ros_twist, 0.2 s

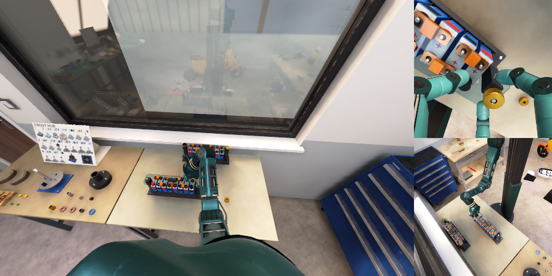R 363 314 1005, 0 0 -100, 62 -79 0, 46, tips 0 -29 152, 25 15 152, -30 18 154. Base. Head 34 46. Camera 97 45 1730, 57 39 -72, 56 -83 0

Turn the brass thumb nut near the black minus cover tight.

twist: {linear: {x: -0.003, y: 0.048, z: -0.002}, angular: {x: 0.00, y: 0.00, z: 0.00}}
gripper: {position: 0.041}
thumb: {thumb_x: 0.000, thumb_y: 0.000, thumb_z: 0.000}
index: {index_x: 0.000, index_y: 0.000, index_z: 0.000}
middle: {middle_x: 0.011, middle_y: -0.006, middle_z: -0.006}
cmd_vel: {linear: {x: 0.000, y: 0.000}, angular: {z: 0.00}}
head: {pan: 0.00, tilt: 0.00}
